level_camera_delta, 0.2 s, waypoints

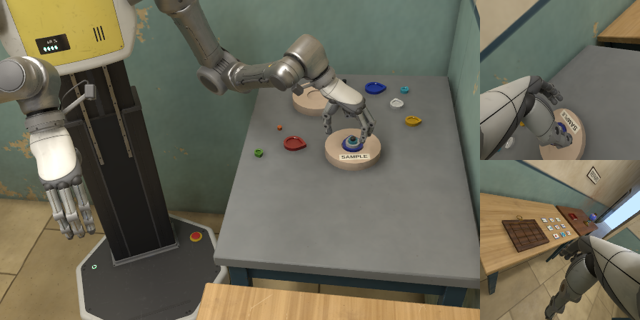R -347 668 682, 0 100 0, 30 0 -95, 104, tips 9 -10 133, 25 112 135, 7 113 135, -11 113 131. L 189 867 1081, 0 100 0, -93 0 36, 71, tips 12 -8 134, 26 -95 135, 7 -95 135, -11 -43 71. Base. Camera 984, -6 65 76, 100 9 0

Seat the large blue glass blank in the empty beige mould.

R500500500500500500500 L515507560500478499499t500500500i500500500m500500500r500500501 B500500500
